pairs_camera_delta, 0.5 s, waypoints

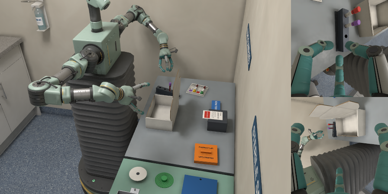R -38 1 1473, 54 9 83, -58 76 30, 142, tips 0 -82 147, 71 41 147, -71 41 147. L 153 -194 2092, 13 98 -15, 1 -15 -99, 30, tips 0 23 147, 20 -11 147, -20 -12 146. Base. Camera 1191, -4 -81 -58

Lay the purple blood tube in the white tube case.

R: position x=+0 y=+0 z=+0 thumb thumb_x=+0 thumb_y=+0 thumb_z=+0 index index_x=+0 index_y=+0 index_z=+0 | L: position x=+1 y=+12 z=-26 rotation rx=-15.3 ry=-31.2 rz=+13.8 grip=-1 index index_x=+0 index_y=+0 index_z=+0 middle middle_x=+0 middle_y=+0 middle_z=+0 | base forward=+0 left=+0 turn_left=+0.0
